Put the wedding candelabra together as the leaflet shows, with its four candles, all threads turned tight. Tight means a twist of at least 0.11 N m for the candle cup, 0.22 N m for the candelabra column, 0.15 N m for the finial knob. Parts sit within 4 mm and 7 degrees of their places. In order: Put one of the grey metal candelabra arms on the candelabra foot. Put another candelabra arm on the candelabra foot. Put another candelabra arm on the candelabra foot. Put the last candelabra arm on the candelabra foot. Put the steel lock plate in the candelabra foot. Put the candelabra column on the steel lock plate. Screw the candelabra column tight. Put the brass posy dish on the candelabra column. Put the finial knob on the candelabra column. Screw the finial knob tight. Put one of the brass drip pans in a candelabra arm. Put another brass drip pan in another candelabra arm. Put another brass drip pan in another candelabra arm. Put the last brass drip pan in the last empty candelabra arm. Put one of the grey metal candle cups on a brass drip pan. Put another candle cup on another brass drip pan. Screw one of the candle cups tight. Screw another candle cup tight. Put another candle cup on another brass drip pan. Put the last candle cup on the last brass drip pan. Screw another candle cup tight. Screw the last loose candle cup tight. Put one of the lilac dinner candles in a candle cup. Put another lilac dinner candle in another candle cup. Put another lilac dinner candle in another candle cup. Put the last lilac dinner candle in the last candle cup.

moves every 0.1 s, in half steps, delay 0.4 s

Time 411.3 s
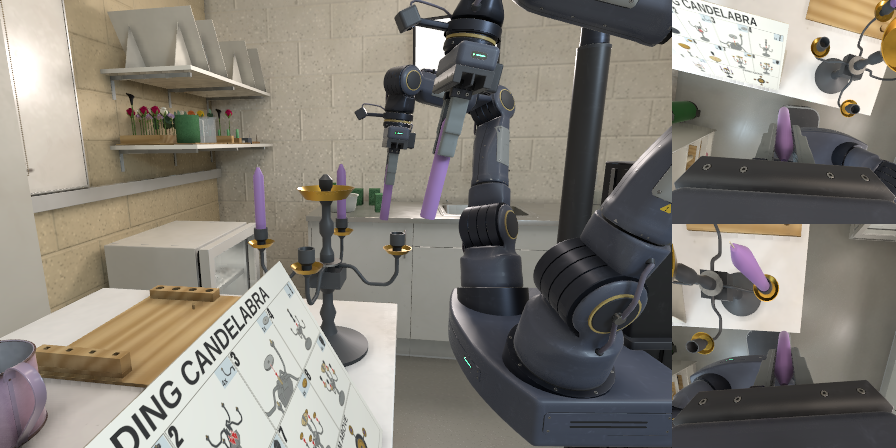C511 R532522484488599500503500600020e606475522 L536502384480598501503500600020e616473357

R488470416499488494500 L417520539501500491500
R486468408499486494500 L409522544501500491500
R488470402500486493500 L405522546500502490500
R489476404500486493500 L406522544500502490500
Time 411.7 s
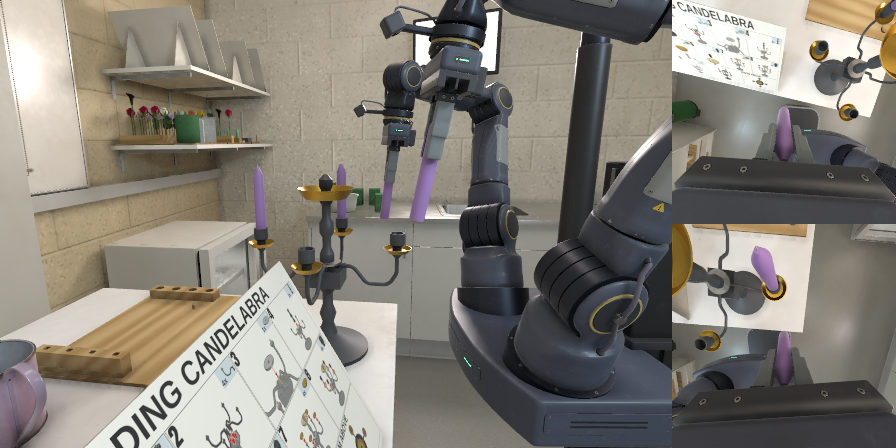C511 R531520479489599500500500600020e602473520 L530503386482598500503500600020e608471356

R490484410501486496500 L408522545499500492500
R491494418501488496500 L410522545500500493500
R494504425501490496500 L416520544500500493500
R494514435501492496500 L425518538500500493500
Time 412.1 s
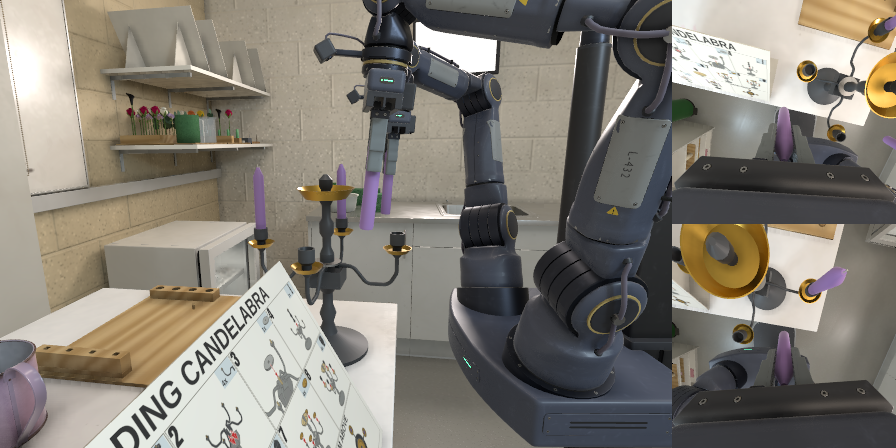C511 R528514459494600499490500600020e591469509 L511508395490599500503500600020e580470353

R496516456500494497500 L447512527501500496500
R499514473498496499500 L469506517500500497500
R502506487 L490500508
R502500497500498500500
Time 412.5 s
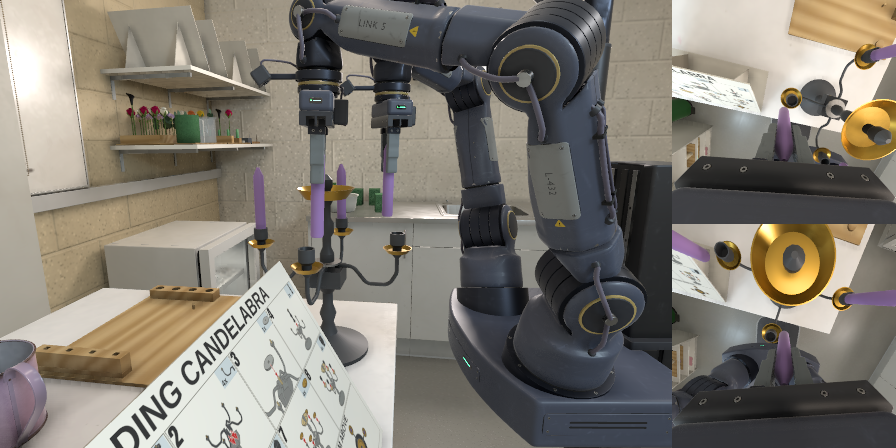C511 R526512441498600500481499598020e580466497 L490513404497600500503500600020e553477360

hold
hold
hold
hold
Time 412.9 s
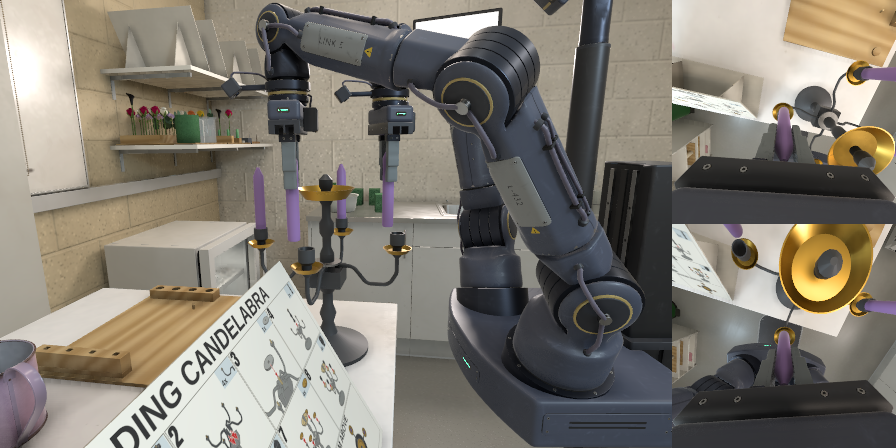C511 R525515434500600500478500598020e577466492 L482515408500600500503500600020e543481366

hold
L504498501
hold
hold
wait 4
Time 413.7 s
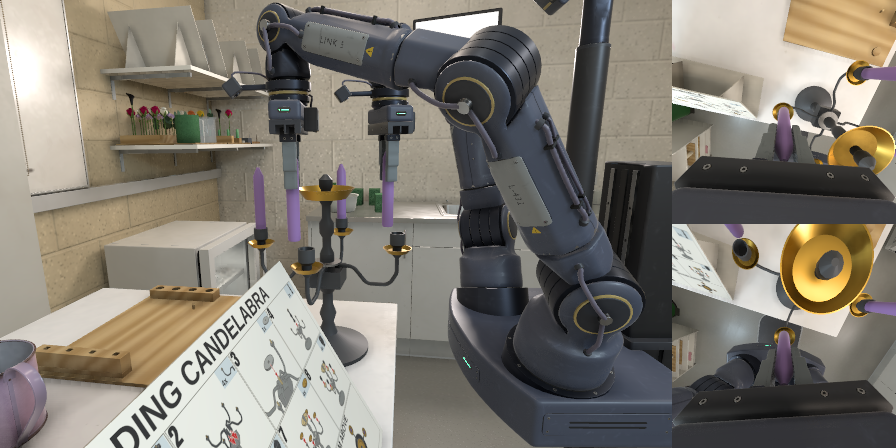C511 R525515434500600500477500597020e576466492 L482515408500600500503500600020e543481366

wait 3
R504500501
R506500502 L506498502
R509498501 L509498501
R510498502 L512498501
R513500502 L513498499
R513500502 L513500499
R513500502 L513500499
R512500504 L513500499
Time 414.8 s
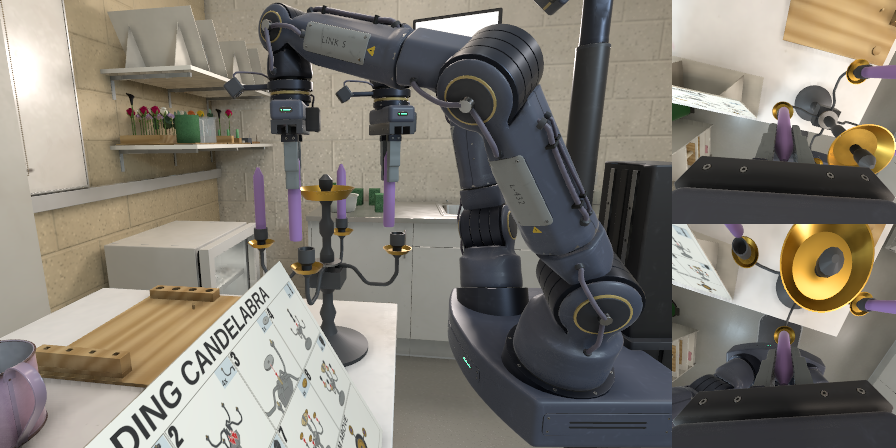C511 R525515434500600500477500597020e577466492 L483515409500600500503500600020e544480366

R512500504 L513500499
R512502504 L512500501
R510504502 L510504500
R506508502 L507506500
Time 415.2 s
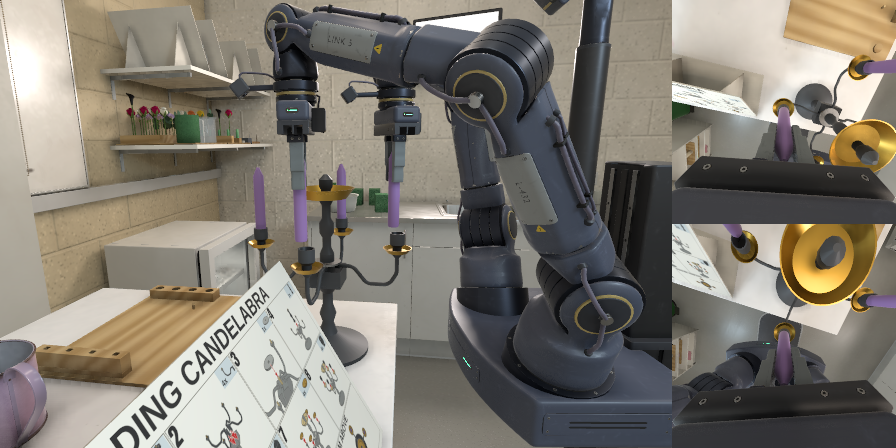C511 R528516434500600500477500597020e578466493 L485515408500600500503500600020e546479364

R503510500 L504508501
R502510501 L502510501
R502510501 L502510501
R502508501 L503508500
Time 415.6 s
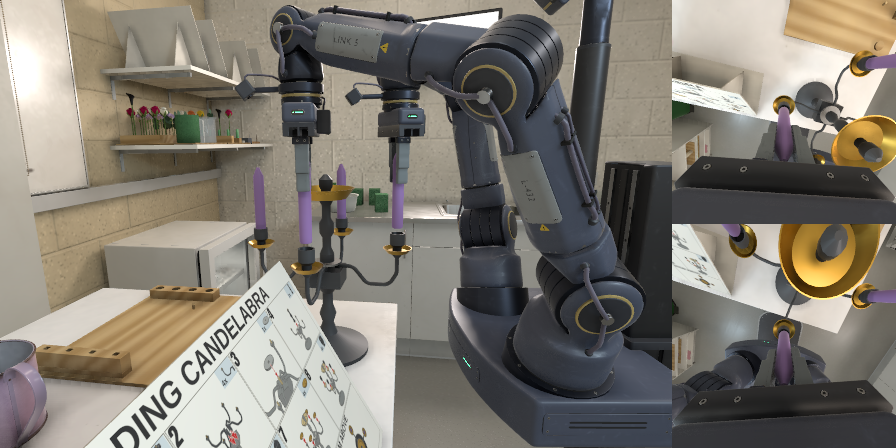C511 R530516435500600500477500597020e579466495 L487516408500600500503500600020e547479363

R503508500 L503508500
R503508500 L503508500
R502510501 L502510501
R503510502 L502508501
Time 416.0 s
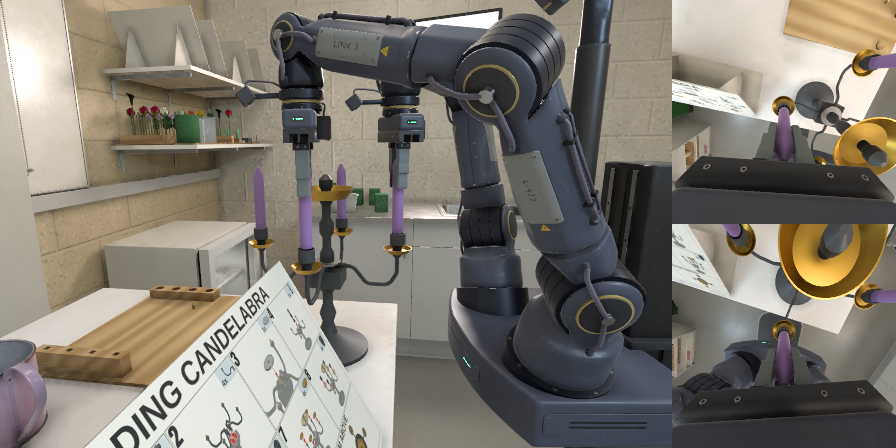C511 R529519435500600500477500597020e579466495 L487519408500600500503500600020e548479362

R504510501 L504508501
R503508500 L504508501
R503508500 L503510500
R502510501 L502510501
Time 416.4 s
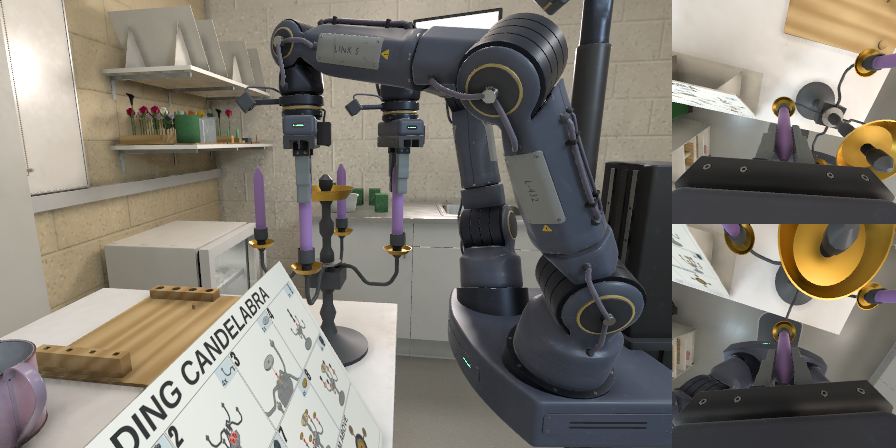C511 R529521435500600500477500597020e579466495 L487521408500600500503500600020e548479362

R502508501 L502508501
R502506501 L502504501
L503502500
hold
